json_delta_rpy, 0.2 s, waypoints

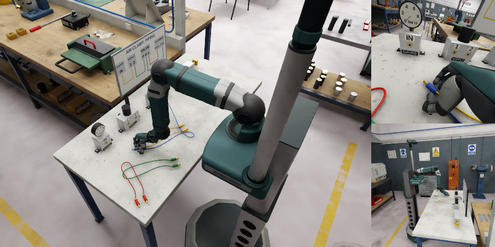R 569 107 -1, 16 44 -89, 91 -42 -4, 14, tips 17 26 107, 17 68 108, 6 43 74. Base. Camera -120 683 1105, 38 -58 -72, -84 -55 0

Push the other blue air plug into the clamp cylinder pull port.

{"arm": {"position": {"x": 0.1, "y": 0.1, "z": -2.3}, "rotation": {"roll": -0.1, "pitch": -0.1, "yaw": -0.1}, "grip": 0.08, "thumb": {"thumb_x": 1.0, "thumb_y": 4.0, "thumb_z": 0.0}, "index": {"index_x": 1.0, "index_y": -5.0, "index_z": 0.0}, "middle": {"middle_x": 0.0, "middle_y": 0.3, "middle_z": -0.4}}}
